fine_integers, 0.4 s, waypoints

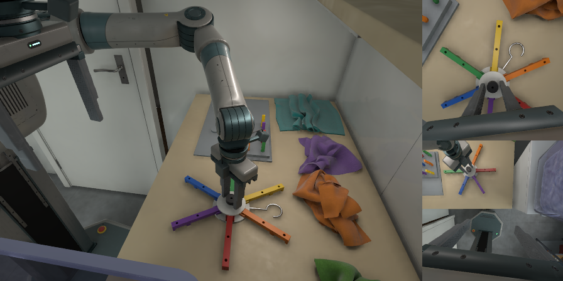R 412 -54 358, 0 0 -100, 0 -100 0, 128. L 658 142 43, 0 0 -100, 82 -58 0, 42. Base. Camera 753 -278 592, -27 74 -62, 95 32 -3
41151,-5410,35801,31411,-7,-32,12800,65818,14184,4293,-27887,-14413,-39,4178,0,0,0

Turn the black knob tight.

41147,-5391,35786,31404,-7,-17,12800,65828,14219,4304,-27055,-15923,-31,4178,0,0,2
